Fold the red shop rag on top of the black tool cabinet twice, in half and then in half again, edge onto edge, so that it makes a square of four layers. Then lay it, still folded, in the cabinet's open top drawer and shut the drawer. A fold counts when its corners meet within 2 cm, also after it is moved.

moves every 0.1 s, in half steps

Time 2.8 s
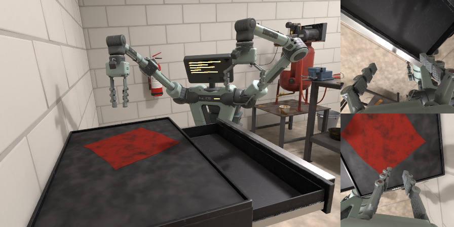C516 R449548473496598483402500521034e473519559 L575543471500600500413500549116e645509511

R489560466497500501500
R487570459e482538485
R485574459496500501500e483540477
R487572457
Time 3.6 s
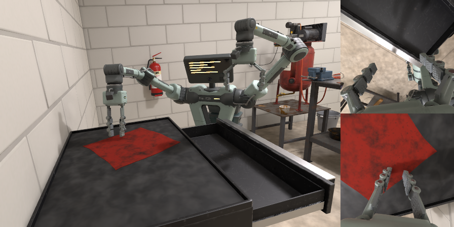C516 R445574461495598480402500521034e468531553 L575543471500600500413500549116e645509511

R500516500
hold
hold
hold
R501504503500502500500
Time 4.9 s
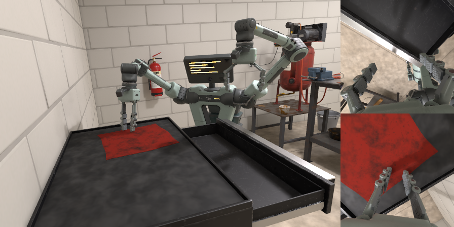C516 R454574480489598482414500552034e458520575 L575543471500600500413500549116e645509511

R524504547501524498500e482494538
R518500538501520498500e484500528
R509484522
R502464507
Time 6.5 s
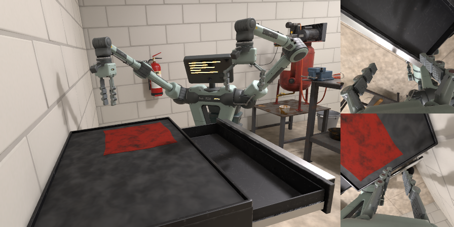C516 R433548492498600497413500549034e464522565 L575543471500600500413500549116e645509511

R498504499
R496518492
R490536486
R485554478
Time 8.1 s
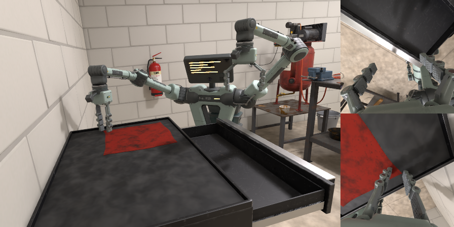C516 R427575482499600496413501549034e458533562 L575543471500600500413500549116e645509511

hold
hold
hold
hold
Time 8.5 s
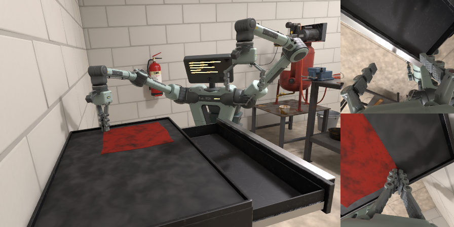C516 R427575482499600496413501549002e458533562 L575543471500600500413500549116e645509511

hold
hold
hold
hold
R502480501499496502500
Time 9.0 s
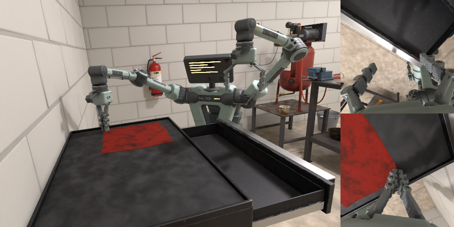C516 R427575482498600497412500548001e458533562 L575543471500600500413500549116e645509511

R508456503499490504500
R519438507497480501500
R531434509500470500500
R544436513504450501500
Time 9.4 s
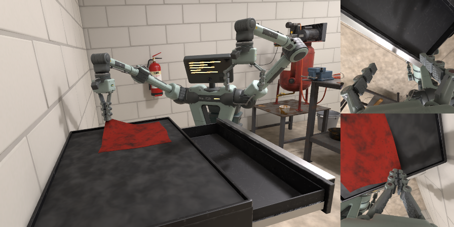C516 R432562484498600496405499530001e461528562 L575543471500600500413500549116e645509511

R559438519506432500500
R569440522504426499500
R570444523504422499500
R572452523504416499500
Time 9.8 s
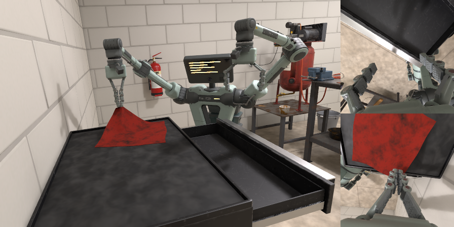C516 R447549489499600498404498472001e464521566 L575543471500600500413500549116e645509511

R577466523502414501500e503472529
R578488525503412499500e494478534
R580508526503416499500
R579528523503436499500
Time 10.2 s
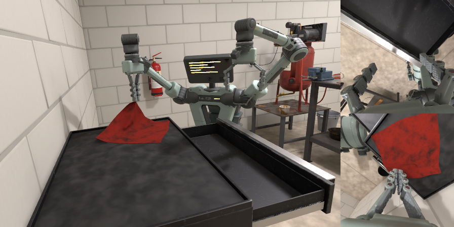C516 R465547495498600499440498420001e462517574 L575543471500600500413500549116e645509511

R572542523503460497500
R557548518501480496500
R538546511
R519528507
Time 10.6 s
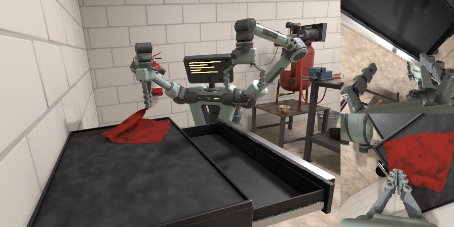C516 R476557498499600499452499412001e458519578 L575543471500600500413500549116e645509511

hold
hold
hold
hold
hold
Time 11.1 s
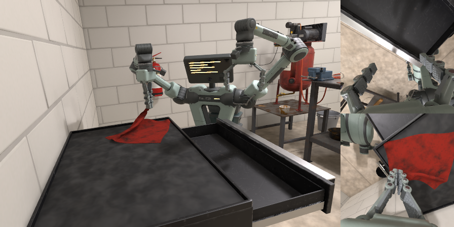C516 R476557498500600500451500413001e457519578 L575543471500600500413500549116e645509511

hold
R516508503500512500500
R530516506502526501500
R536520506500530500500
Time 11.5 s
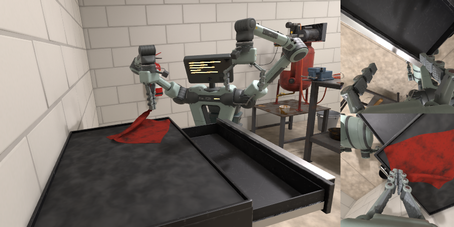C516 R481559499500600500441500420001e458518578 L575543471500600500413500549116e645509511

R537522509500530500500
R533522509500528500500e506490506
R530520506501524498500e507490505
R516512503501514498500
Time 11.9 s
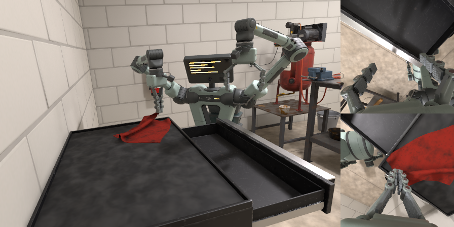C516 R488564501500600500426500433001e459517580 L575543471500600500413500549116e645509511

R504504501
hold
hold
hold
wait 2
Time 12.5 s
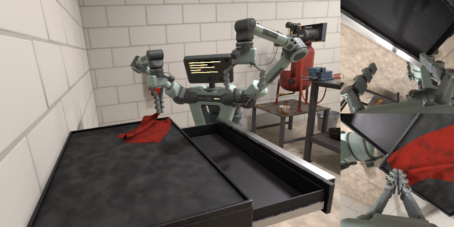C516 R488564501500600500426500433001e459516580 L575543471500600500413500549116e645509511

R508508501500504500500
R516518502500506500500
R520522503500506500500
R522522504500508500500
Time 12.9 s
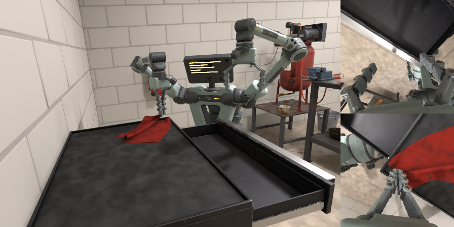C516 R491567501500600500423500436001e459517579 L575543471500600500413500549116e645509511

R520520503500508500500
R518518502500506500521
R512510502
hold
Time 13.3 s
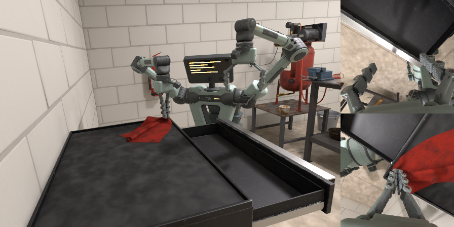C516 R494571502500600500421500439001e459517579 L575543471500600500413500549116e645509511

R500500500
hold
hold
R502500501
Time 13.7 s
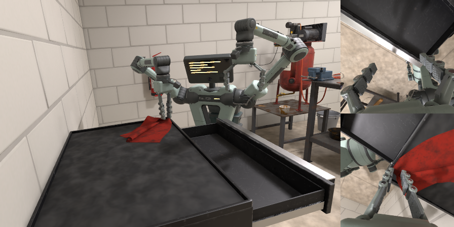C516 R494571502500600500421500439022e459517579 L575543471500600500413500549116e645509511

R510500508
R519500513
R522502516
R522504516
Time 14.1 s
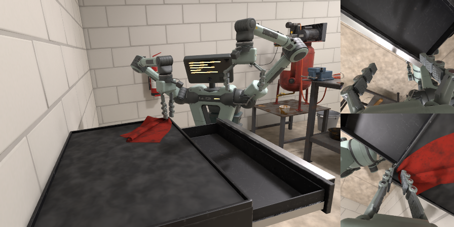C516 R498571504500600500421500439022e459516580 L575543471500600500413500549116e645509511

R518506515
R513506511
R508486507
R500462500500502500503e513484507
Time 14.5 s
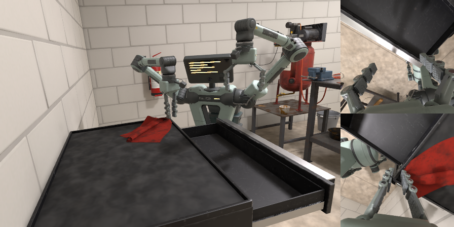C516 R501571507500600500421500439022e459515581 L575543471500600500413500549116e645509511

R482446490500510500500
R462444476498518499505
R437460461499528497500
R418476450498538499503
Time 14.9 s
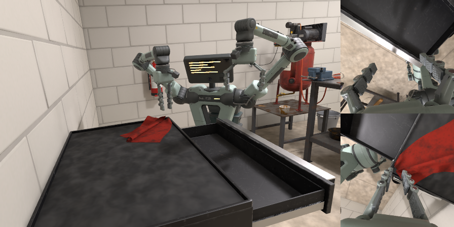C516 R493560502501600499413500451027e462513580 L575543471500600500413500549116e645509511

R410482443496542499500
R410480443496544501500e512506472
R409480445496544501500e519506464
R410480443496542501504e522512457
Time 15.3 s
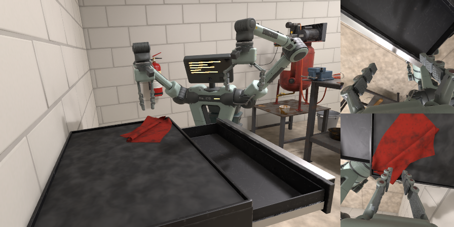C516 R473555489502600497402501482029e464515573 L575543471500600500413500549116e645509511

R411482445495542502500
R415482447495542502500
R430486457497534503500
R452492468497522503500
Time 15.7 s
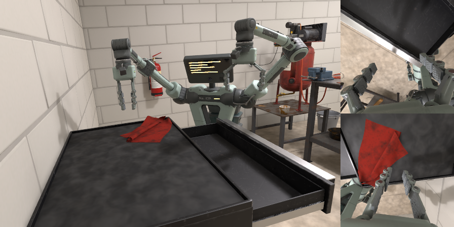C516 R455551478500600494401501511033e471521560 L575543471500600500413500549116e645509511

R476496483497512503500
R491498495499504502500
hold
hold
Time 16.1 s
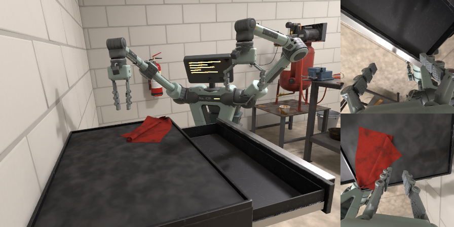C516 R452550476499600493401501517033e474523556 L575543471500600500413500549116e645509511

R499516491499500502500
R498534482497500501500
R495552473497502501500
R495560466
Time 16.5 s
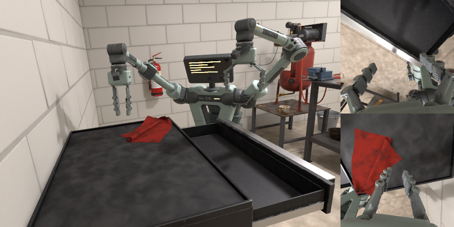C516 R451557473498600492401500517033e472525555 L575543471500600500413500549116e645509511

R495562465496502501500
R494560468
R495550479
R498540489
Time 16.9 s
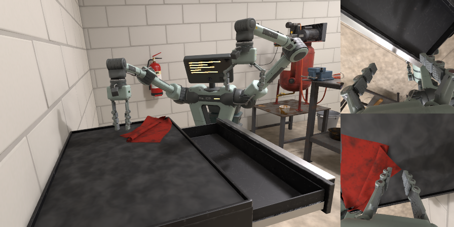C516 R450570466498600491402500518033e470531552 L575543471500600500413500549116e645509511

R499532497
R500524500
R502512501
R500506500
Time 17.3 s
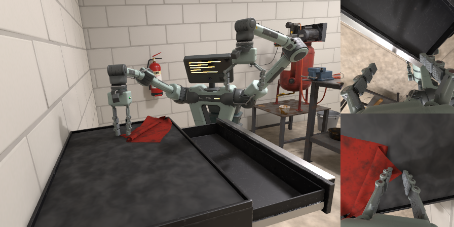C516 R450575466498599490402500518033e468532553 L575543471500600500413500549116e645509511

hold
R498506499500500500467
hold
hold
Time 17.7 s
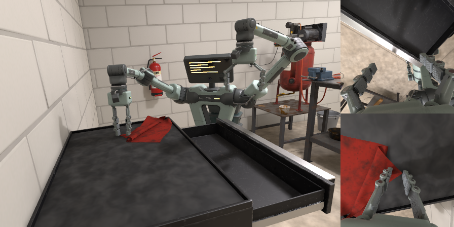C516 R450575466498599490402500518033e467532553 L575543471500600500413500549116e645509511

hold
hold
hold
hold
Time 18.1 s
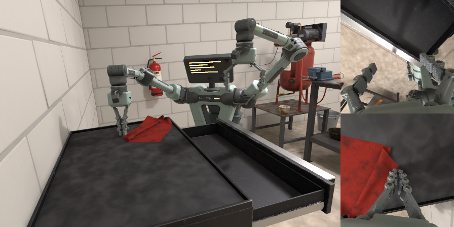C516 R450575466498599490402500518002e467532553 L575543471500600500413500549116e645509511

R500502500
hold
hold
R503482499500502500500
R508464494498506499500
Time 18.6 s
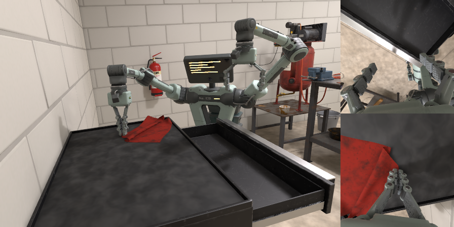C516 R450574466498599490402500519002e468531553 L575543471500600500413500549116e645509511

R524454485496516499500
R542454477494526498500
R552450472490532499500
R555446471485534499500
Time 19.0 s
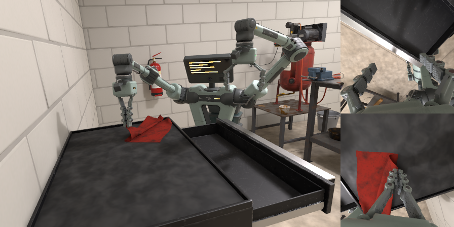C516 R458563461497599485407503536002e476528550 L575543471500600500413500549116e645509511

R561452471484538497500
R565466466483540494500e530472504
R557482469487536495500
R545492475491528495500
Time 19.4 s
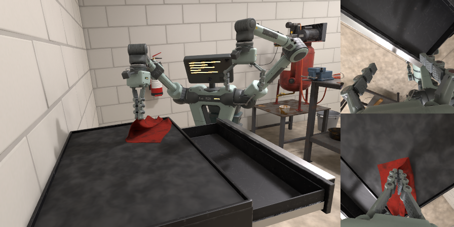C516 R472555454494597475421511560002e482523550 L575543471500600500413500549116e645509511

R524498485496516494500
hold
hold
hold
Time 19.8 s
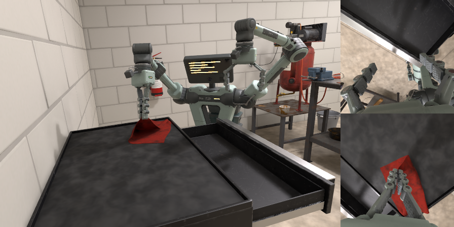C516 R475555452495596474426514566002e484523549 L575543471500600500413500549116e645509511

hold
hold
R515504493
R531508485498502499500
R541516479
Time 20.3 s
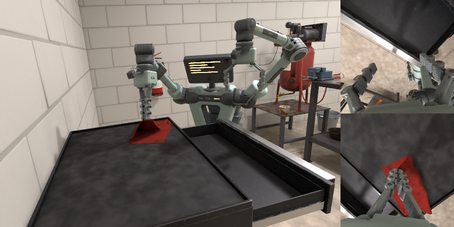C516 R478556451495596473426514566002e486523548 L575543471500600500413500549116e645509511

R542522477501502498500
R537530479
R532536482
R523538489498500499500
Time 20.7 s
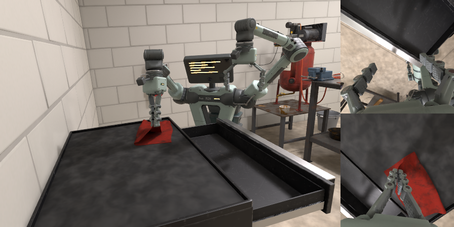C516 R487562446495596474427515567002e489526544 L575543471500600500413500549116e645509511

R515538493
R506534496
R503530497
R503518499
